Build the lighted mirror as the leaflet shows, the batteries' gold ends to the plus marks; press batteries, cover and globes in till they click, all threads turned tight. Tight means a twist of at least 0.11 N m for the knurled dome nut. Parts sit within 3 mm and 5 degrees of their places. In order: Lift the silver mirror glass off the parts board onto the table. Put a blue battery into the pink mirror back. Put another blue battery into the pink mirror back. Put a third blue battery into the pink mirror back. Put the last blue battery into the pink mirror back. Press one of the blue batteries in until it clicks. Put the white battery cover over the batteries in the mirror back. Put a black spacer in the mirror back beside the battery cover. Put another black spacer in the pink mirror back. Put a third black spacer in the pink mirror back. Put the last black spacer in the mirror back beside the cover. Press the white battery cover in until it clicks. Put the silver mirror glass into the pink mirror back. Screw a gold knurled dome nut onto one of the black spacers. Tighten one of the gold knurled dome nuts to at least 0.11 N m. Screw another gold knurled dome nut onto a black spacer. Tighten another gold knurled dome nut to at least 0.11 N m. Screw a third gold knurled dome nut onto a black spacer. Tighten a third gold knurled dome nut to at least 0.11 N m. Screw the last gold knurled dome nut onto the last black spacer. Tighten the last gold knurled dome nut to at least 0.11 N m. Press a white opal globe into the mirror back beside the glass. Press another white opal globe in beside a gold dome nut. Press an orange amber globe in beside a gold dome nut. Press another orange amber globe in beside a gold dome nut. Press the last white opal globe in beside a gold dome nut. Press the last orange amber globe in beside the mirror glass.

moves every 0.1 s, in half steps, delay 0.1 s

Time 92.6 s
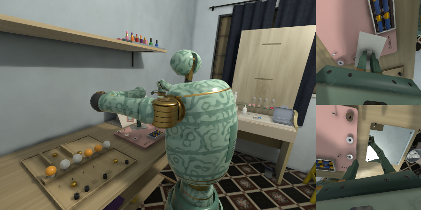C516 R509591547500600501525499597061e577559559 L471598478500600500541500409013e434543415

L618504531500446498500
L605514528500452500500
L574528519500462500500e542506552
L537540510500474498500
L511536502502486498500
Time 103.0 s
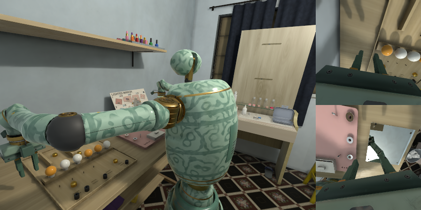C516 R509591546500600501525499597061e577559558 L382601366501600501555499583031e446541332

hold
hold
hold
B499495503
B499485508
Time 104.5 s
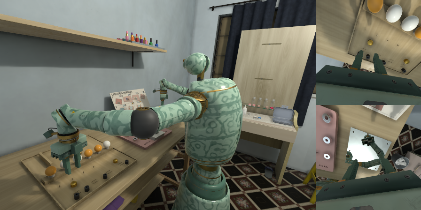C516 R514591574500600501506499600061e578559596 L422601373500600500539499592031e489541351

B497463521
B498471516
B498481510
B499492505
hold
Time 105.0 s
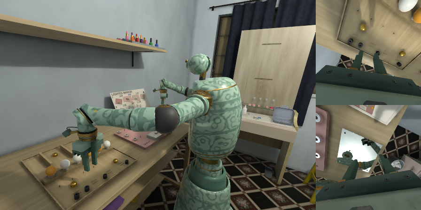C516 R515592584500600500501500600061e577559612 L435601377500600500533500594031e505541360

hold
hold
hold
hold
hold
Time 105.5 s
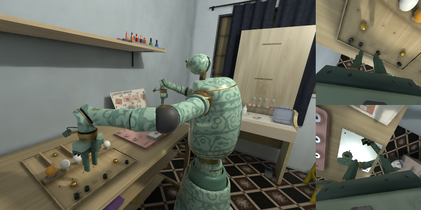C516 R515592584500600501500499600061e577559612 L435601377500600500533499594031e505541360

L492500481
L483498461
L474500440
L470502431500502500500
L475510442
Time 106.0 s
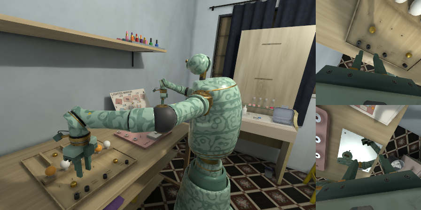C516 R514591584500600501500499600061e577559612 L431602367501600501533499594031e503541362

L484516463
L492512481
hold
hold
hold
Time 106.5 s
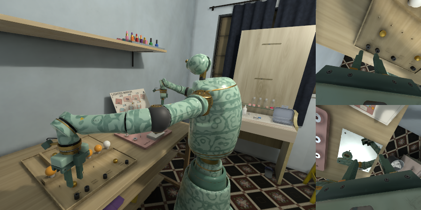C516 R514591584500600501500499600061e577559612 L427604360501600501534499594031e499542365

hold
L502520500
L502544498
L500562498
L500566500
L502552500
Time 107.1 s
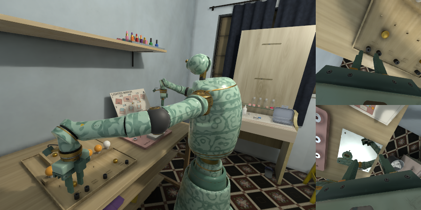C516 R514591584500600501500499600061e577559612 L427612360501600501534499594031e498545366

L502534500
L500514500
L500504500
hold
hold
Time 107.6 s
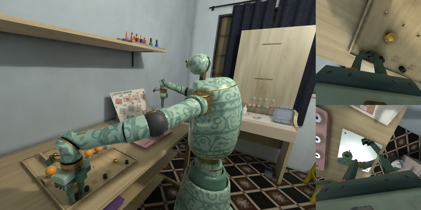C516 R514591584500600501500499600061e577559612 L427621360501600501534499594031e497548368

L502498500500500500493
hold
L500500500500500500493
L500500500
L500500500500500500493
hold
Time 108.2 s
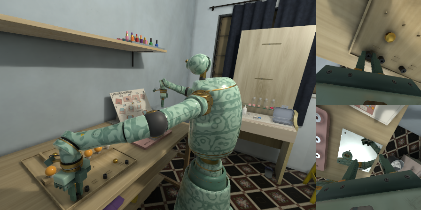C516 R514591584500600501500499600061e577559612 L427621360501600501534499594018e497548368

L503488503500500500493
L504468507500502500500
L507442515500506500500
L512416526500514500500
L521412549502524500500
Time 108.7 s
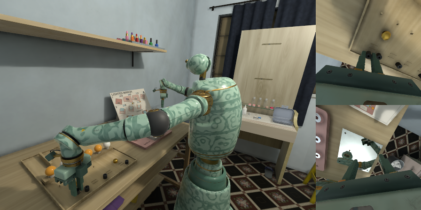C516 R514591584500600501500499600061e577559612 L428614362501600500536499593017e499546366

L534430579502536500500e531476475
L543460603500544500500e526484480
L548484616500548498500
L551496620502548498500
L553500621502550498500
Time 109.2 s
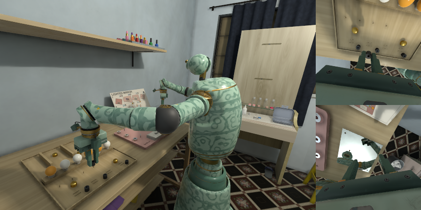C516 R514591584500600501500499600061e577559612 L437599383500600500564501577017e506541360

L554500623502552498500
L552500624502552500500
L552500624502550500500
L551500622502550498500e457490538
L552502624502552498500e453488545
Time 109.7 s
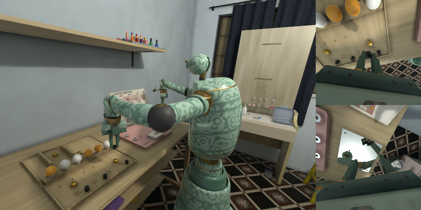C516 R514591584500600501500499600061e577559612 L450599415499600500591501541017e501541363

L552500624502552500500
L551502622502550500500
L549500620502550500500
L551500622502550500500
L551500620502550500500
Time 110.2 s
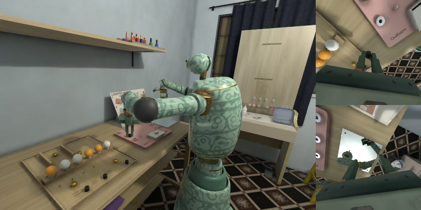C516 R514591584500600501500499600061e577559612 L462599444499600500600501500017e487539379

L551502618502546500500
L547504609502538500500
L534516581502528500500
L517534539502520500500
L506536511502512500500
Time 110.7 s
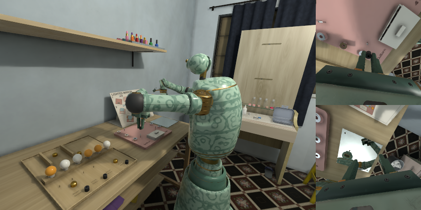C516 R514592584500600501500499600061e577559612 L475601475499600500591500459017e476540403

L502520500
L500504500500500500500
hold
hold
hold
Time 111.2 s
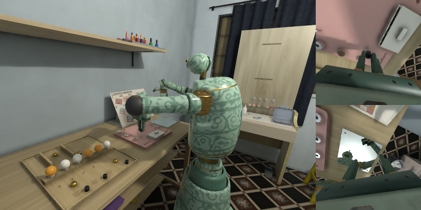C516 R514591584500600501500499600061e577559612 L475606477500600500589500454017e476543405

hold
L496506501
L491514504498500502500
L493516504
L496514501
L500514500
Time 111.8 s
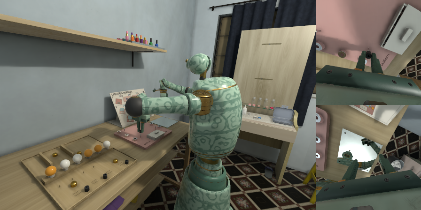C516 R514592584500600501500499600061e577559612 L474609478499600499589501454017e475545406

L500514500
L502514500
L502514500
L500514500
L498510500
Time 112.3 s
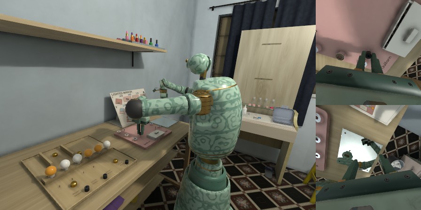C516 R514591584500600501500499600061e577559612 L474613478499600499589501454017e476547406

L500504498
L499502496
L502502498
L503502497
L504504499
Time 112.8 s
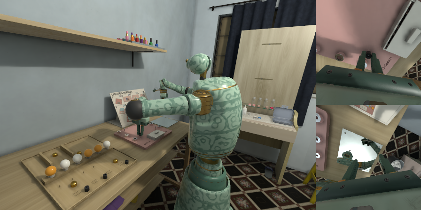C516 R515591584500600501500499600061e577559612 L473614478499600500589501454017e476548406

L502504502
L501502504
L498500502
L500500500
L500502498
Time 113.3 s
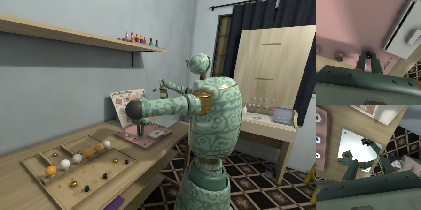C516 R514591584500600501500499600061e577559612 L474615478499600499589501454017e476549406

L502506498
L502512500
L502514500
L500512500e498500502
L500506500
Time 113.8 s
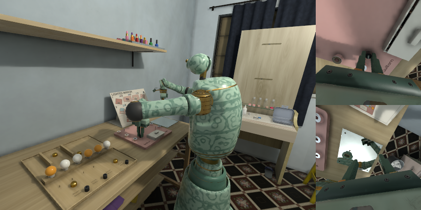C516 R514592584500600501500499600061e577559612 L474617478499600499589501454017e476550406

hold
hold
L502500500500500500510
hold
hold
L500500500
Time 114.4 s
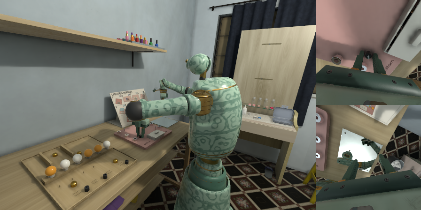C516 R514591584500600501500499600061e577559612 L474618478499600499589501454027e476550407

L500494500
L500484500
L500478500
L502476498
L501470496
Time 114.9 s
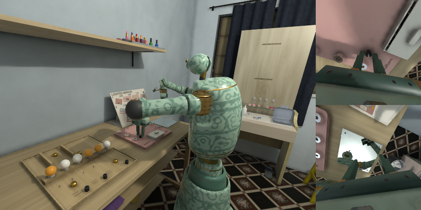C516 R514591584500600501500499600061e577559612 L474615478499600499589501454027e475548406

L497462488
L490452474
L481440453500498500500
L472448428500490500500
L464470401500480500500
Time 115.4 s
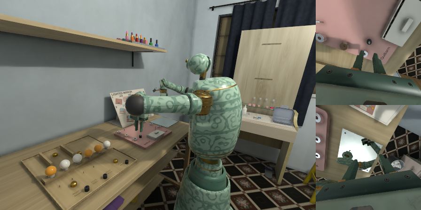C516 R514592584500600501500499600061e577559612 L472604472499600500589501455027e477541400

L458492386500468498500
L455500381500456498500
L456500383498448500503
L458500384498444500500
L458500382498444500500
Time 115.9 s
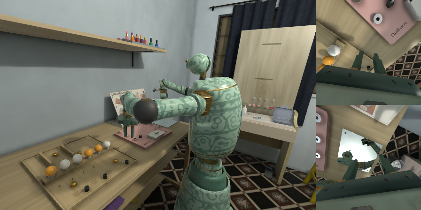C516 R514591584500600501500499600061e577559612 L461601443499600500599501485030e489540377

L455500381500444500500
L456498385500444500500
L456498383498444500500
L456498383498444500500
L456500385498444500500
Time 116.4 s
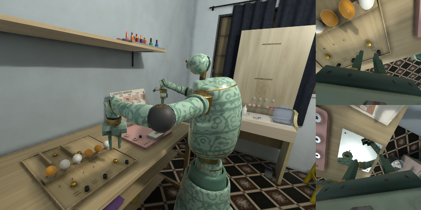C516 R514591584500600501500499600061e577559612 L449601412500600500593500536030e502541363

L456500385498444500500
L458500382498444500500
L459500388498446500500
L461500398498452502500
L467504417498462502500
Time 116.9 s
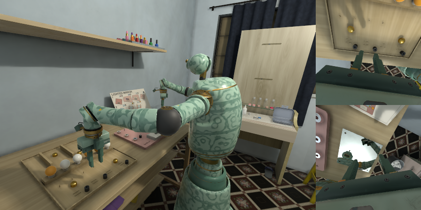C516 R514591584500600501500499600061e577559612 L437601379501600500560499580030e507542359

L478514446498474500500
L488516474498486500500
hold
L500500498
hold
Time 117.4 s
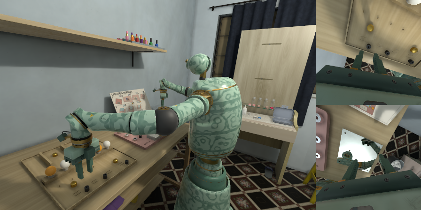C516 R514592584500600501500499600061e577559612 L433603369500600500545500589030e505543361

hold
hold
L500514502
L500532502
L500550502e495504503
L500560502
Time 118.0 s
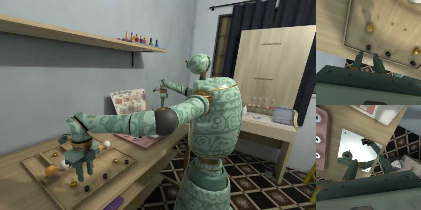C516 R514591584500600501500499600061e577559612 L433606369500600500546500589030e504544361

L500554500
L502544500
L502532500
L500522500
L500512500
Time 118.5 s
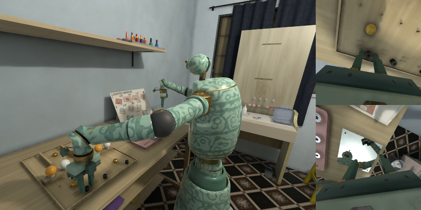C516 R514591584500600501500499600061e577559612 L433619369500600500546500589030e502546363

hold
hold
hold
L500498500500500500493
hold
L502498500500500500493
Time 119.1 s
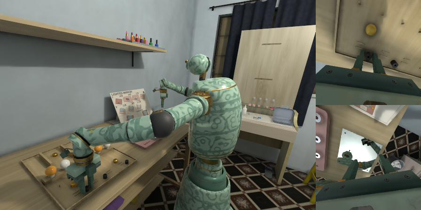C516 R514591584500600501500499600061e577559612 L432621369500600500546500589025e502546363

hold
L500500500500500500493
L500500500
L500488502500500500493
L502466508
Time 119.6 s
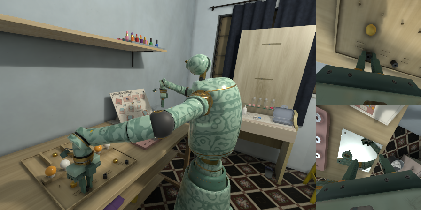C516 R514591584500600501500499600061e577559612 L432621369500600500546500589017e502546363

L502436518500504500500
L503410530500510500500
L505412558502516500500
L509436594502520500500
L510464621500526500500
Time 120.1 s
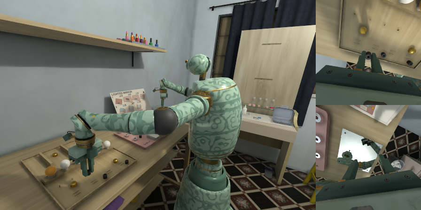C516 R514591584500600501500499600061e577559612 L433606374499600500550501587017e504543361

L509484635500530500500e464486531
L510496637502530498500
L510498637502530498500
L512502637502532500500
L509500635502532500500
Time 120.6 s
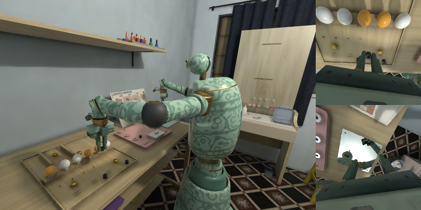C516 R514591584500600501500499600061e577559612 L435599410500600500572500570017e495540370

L509498635502532500500
L510498637500530500500e450490579
L511500635500530502500
L511498635502530502500
L511500635502530500500
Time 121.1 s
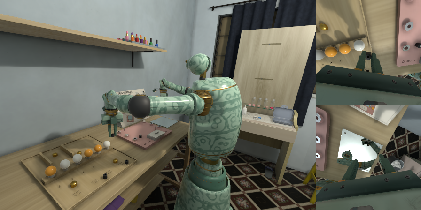C516 R514591584500600501500499600061e577559612 L438599447500600499589501546017e481538389

L509498635502532500500
L509498635500532502500
L509498635500530502500
L508502629502526502500
L508508621502524502500
